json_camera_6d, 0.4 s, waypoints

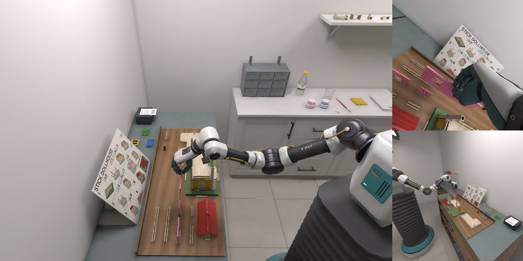R -61 185 1122, -6 76 64, -100 -2 -7, 0, tips 17 42 121, 22 58 122, 4 57 122, -12 67 122, -28 69 110. Base. Camera 1119, 0 -77 -63
{"arm": {"position": [-0.061, 0.185, 1.122], "rotation": [0.041, 0.647, -0.761, -0.997, -0.018, -0.070], "gripper": 0.000, "thumb": [0.017, 0.042, 0.121], "index": [0.022, 0.058, 0.122], "middle": [0.004, 0.057, 0.122], "ring": [-0.012, 0.067, 0.122], "little": [-0.028, 0.069, 0.110]}, "base": [0.000, 0.000, 0.000]}

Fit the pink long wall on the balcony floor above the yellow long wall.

{"arm": {"position": [-0.031, 0.058, 1.202], "rotation": [0.061, 0.649, -0.758, -0.998, 0.020, -0.063], "gripper": 0.000, "thumb": [0.017, 0.047, 0.120], "index": [0.021, 0.054, 0.121], "middle": [0.004, 0.054, 0.120], "ring": [-0.012, 0.067, 0.122], "little": [-0.028, 0.070, 0.109]}, "base": [0.000, 0.000, 0.000]}
